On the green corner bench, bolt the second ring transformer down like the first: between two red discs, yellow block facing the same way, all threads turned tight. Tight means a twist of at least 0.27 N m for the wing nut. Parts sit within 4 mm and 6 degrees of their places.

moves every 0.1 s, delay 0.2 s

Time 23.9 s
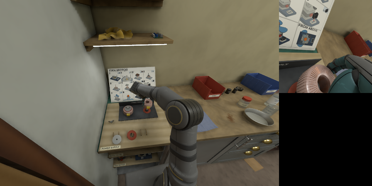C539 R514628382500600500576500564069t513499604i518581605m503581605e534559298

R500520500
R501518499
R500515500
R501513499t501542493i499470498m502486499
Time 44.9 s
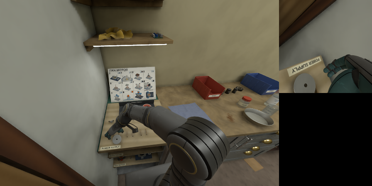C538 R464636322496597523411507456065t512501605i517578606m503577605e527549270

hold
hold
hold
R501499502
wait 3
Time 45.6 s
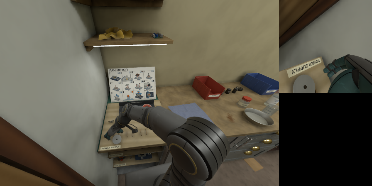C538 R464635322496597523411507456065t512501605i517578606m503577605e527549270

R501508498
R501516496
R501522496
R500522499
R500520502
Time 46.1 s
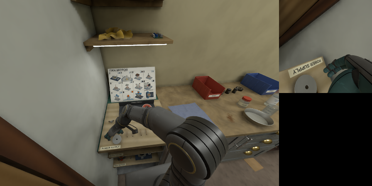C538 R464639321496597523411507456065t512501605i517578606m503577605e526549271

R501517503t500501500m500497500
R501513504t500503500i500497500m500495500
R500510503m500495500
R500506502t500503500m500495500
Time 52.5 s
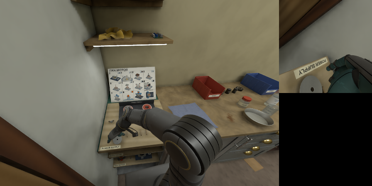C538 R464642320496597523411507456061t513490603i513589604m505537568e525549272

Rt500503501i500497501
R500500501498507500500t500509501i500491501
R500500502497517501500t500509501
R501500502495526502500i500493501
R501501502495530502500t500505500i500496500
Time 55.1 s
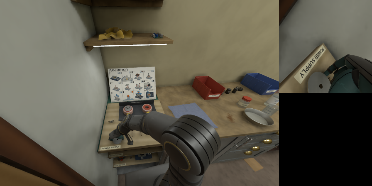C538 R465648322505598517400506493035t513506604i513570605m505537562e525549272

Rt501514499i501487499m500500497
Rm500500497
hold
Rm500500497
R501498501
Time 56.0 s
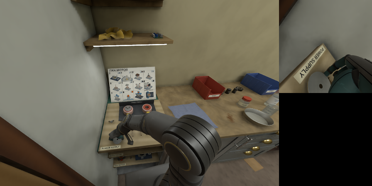C538 R465647322505598517400506493034t513507604i513570605m505537555e526549271

R522485527498511500500m500501498
R527486534497513501500
R532488541497516502500
R537488546497518502500
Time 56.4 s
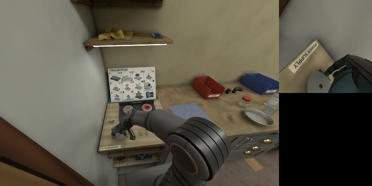C538 R470641329506599515400506502034t513507604i513570605m505537553e528549270

R540487550497519502500
R542486551496520502500
R542486553496520502500
R543486552497520502500e491506521
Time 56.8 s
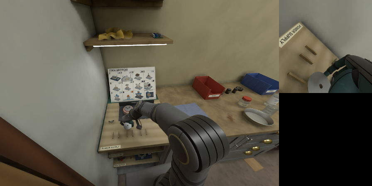C538 R483637345506599509403503523034t513507604i513570605m505538552e527549274

R542487551497520503500
R540487549498519503500
R537488545498518503500
R533490541499516502500
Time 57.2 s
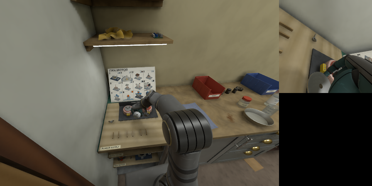C538 R498632363504600503411502546034t513507604i513570605m505538552e524552283

R529494535499514502500
R524498529499512502500
R518503522499509502500
R513507516500507501500
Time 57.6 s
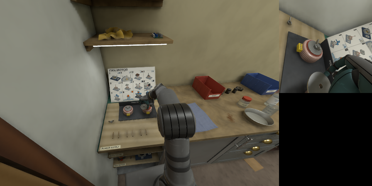C539 R508629376502600501421501561034t513507604i513570605m505538552e523554289

R507506509
hold
R501500501
hold
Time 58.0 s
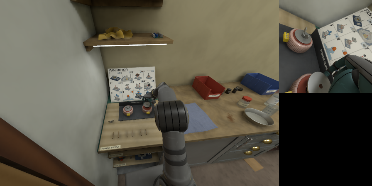C539 R513631382500600500427500568034t513507604i513570605m505538552e522557294

hold
R500500500
R501502499
R501503499
R501503500
R500504500
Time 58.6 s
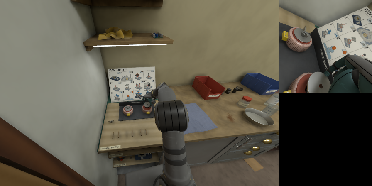C539 R514632382500600500427500568034t513507604i513570605m505538552e522557294

R500505500
R500506500
R501507500
R501507500
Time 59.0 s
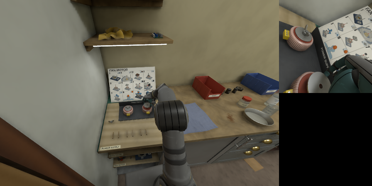C539 R514633382500600500427500568034t513507604i513570605m505538552e522557295

R501507500
R500505500
R500503500
hold
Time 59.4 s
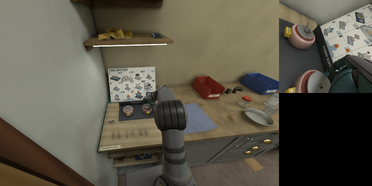C539 R514636382500600500427500568034t513507604i513570605m505538552e522558296

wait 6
R500499500t500509500i501491500
Rt500502500i500498500
Rt500499500i500501500
R500497500t500498500i500501500
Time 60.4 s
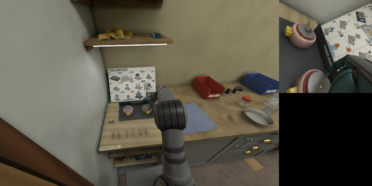C539 R514636382500600500427500568035t513507604i513570606m505538552e522558296

R501488500t500498500i500502500
R501479500t500498500i500502500
R501481500t500496500i500506500m500499503
Ri500505500m500499506
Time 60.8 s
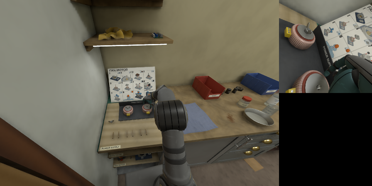C539 R514633382500600500427500568038t513504604i513572606m505538552e523557295

R500497500m500499507
Rt500499500m500499506
Rm500500505
R500500500500503501500
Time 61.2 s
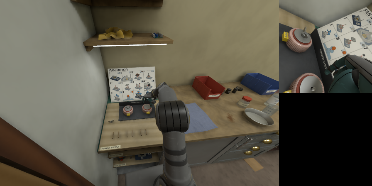C539 R514630382500600500427500568043t513501604i513577606m505536559e523557294

R500503500500513501500
R500506499501525501500
R500508499502534501500
R500508498502537501500
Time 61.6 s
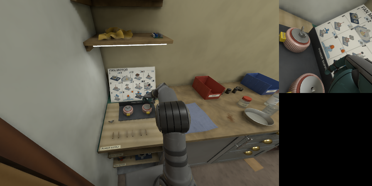C539 R513631382499600500437500578043t513501604i513577606m505537562e522555291

R499508499502537501500e485495483
R499508499502537500500e476500486
R499509499502537500500e465505489
R500507500502534500500e457511490
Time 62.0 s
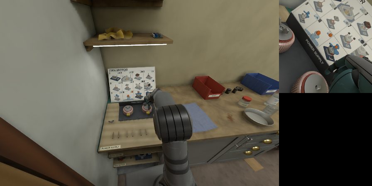C538 R513635381499600503478497597043t513501604i513577606m505537562e518554285

R500504502502523500500
R500501503
R501500504
R501500505500501500500
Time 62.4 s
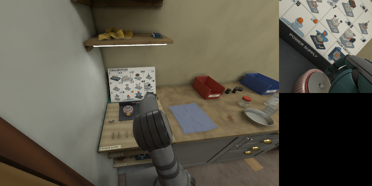C538 R513636381500600505508495600043t513501604i513577606m505537562e508556283

R501500504
hold
hold
hold
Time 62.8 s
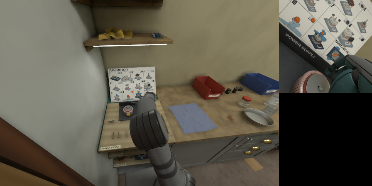C538 R513636383500600505510495599044t513501604i513577606m505537562e506557284

R501500502
hold
R501501502
hold
R501500501
Rt500501500
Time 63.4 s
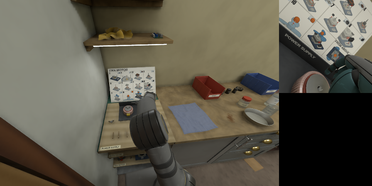C538 R513637383500600505510495599044t513501604i513577606m505537562e506558284

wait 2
R498494500
R495485498500499500500t500502500
R485480494500496500500t500507500i500494500
R473481488499492500500t500512500i500489500
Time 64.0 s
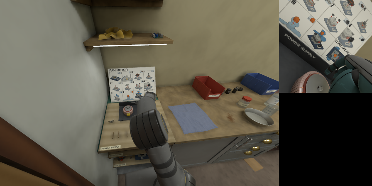C539 R513636383500600505510495599043t513501604i513577606m505537562e505557283

R460485483499489500500t500512500i500489500
R451489480499487500500t500510500i500490500
R445492477499485500500t500508500i500495500
R443493476499484500500t500501500i500495500
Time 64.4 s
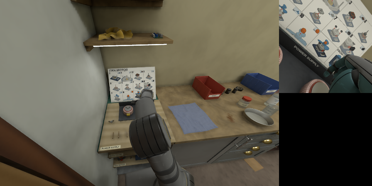C538 R503629379500600504500496600027t513512604i513567606m505537562e506555277

R443493476498484500500t500502500
R443493476498484500500i500496500
R443494476498484501500t500499500i500499500e495501490
R443494476499484501500t500501500e493502491
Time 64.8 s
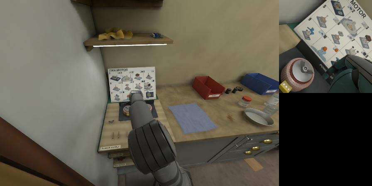C538 R482627370500600503481497598021t513516605i513562606m505537562e506554271

R446499478499485500500t500501500e491503495
R450506480499486500500t500502500e490504499
R459515483499487500500
R468522487499489500500
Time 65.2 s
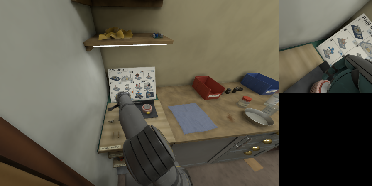C538 R462626362500600501462499593019t513517605i513561606m505537562e503555269

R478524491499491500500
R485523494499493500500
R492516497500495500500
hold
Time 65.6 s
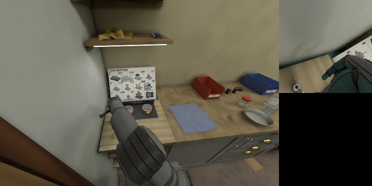C538 R451633357500600500450500587018t513518605i513561606m505537562e499557271

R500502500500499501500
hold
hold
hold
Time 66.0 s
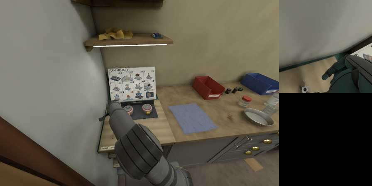C538 R449636356500600500448500585018t513518605i513561606m505537562e499558272

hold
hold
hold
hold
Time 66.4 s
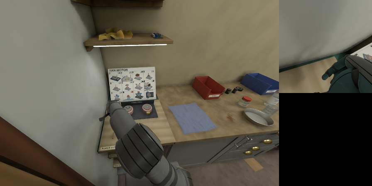C538 R449636356499600500448500585018t513518605i513561606m505537562e499558272

R509500498500502500500
R517500495500504500500
R526499492500507500500
R530499491500508500500
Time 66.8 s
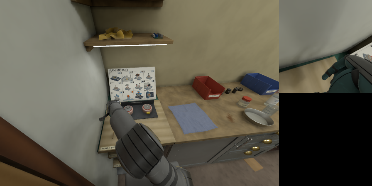C538 R450636356500600500448500585018t513518605i513561606m505537562e500557272

R531500491500508500500
R529500491499508500500
R525500493499507500500
R520500494499506499500
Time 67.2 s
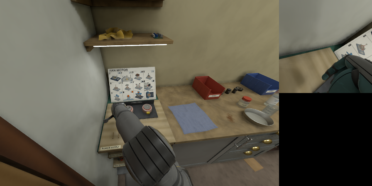C538 R461636353499600501457499590018t513518605i513561606m505537562e506554267

R513500497
hold
hold
R501500500500500500500
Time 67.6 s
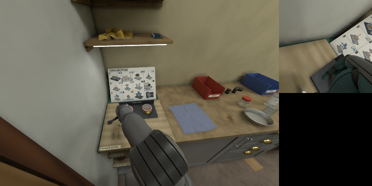C538 R467636351500600500463500593018t513518605i513561606m505537562e508553264

hold
hold
R500506496
R499513493
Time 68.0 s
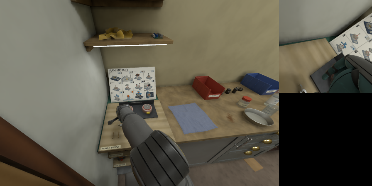C538 R467636350500600500463500593018t513518605i513561606m505537562e508553264

R499520492
R499521495
R500521498
R500518499t500503500i500496500
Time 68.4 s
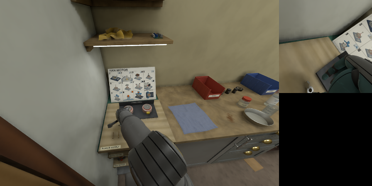C538 R467642348500600500463500593018t513518605i513561606m505537562e507553265

R501515500t500505500i500494500
R501511500i500494500
R501507501t500505500i500493500
Rt500504500i500493500
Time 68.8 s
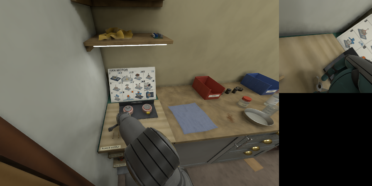C538 R467648348500600500463500593014t513521605i513557606m505537562e505554267

Rt500504500i500493500
R501500500t500504500i501492499
R501500500500500500500t500505500i501491499
Rt500502499i501494498
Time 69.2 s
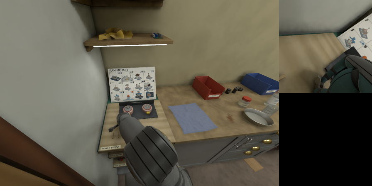C538 R467649348500600500463500593006t513525605i513552606m505537562e505554268

Rt501507498i502490497m500500499
Rt501512496i502487495m500500497
Rt501511497i502491497
Rt501507498i501494498m500500497
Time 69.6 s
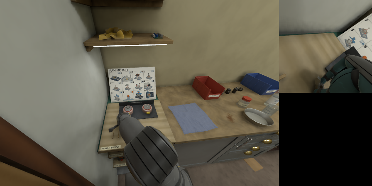C538 R467649348500600500463500593005t513525605i513549606m505537561e505554268

Rm500500497
hold
Rm500500497
hold
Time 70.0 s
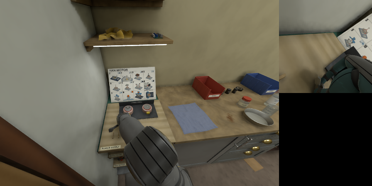C538 R467649348500600500463500593005t513525604i514549606m505537557e505554268

hold
R501500501
hold
hold
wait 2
